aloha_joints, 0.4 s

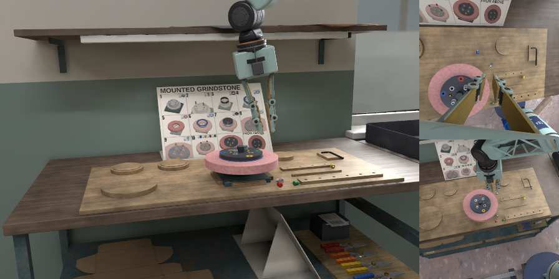R joints -39 32 100 -12 54 59, 635 412 160, 2 -19 -98, -22 -96 18, 22. Torso joints 25. Base. Camera -508 852 381, 95 -21 -21, -23 -97 -3
[-0.674, 0.567, 1.747, -0.203, 0.939, 1.021, 0.13, 0.025, 0.000, 0.000, 0.000]

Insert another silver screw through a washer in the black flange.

[-0.566, 0.576, 1.846, -0.023, 0.730, 1.288, 0.13, 0.025, 0.000, 0.000, 0.000]
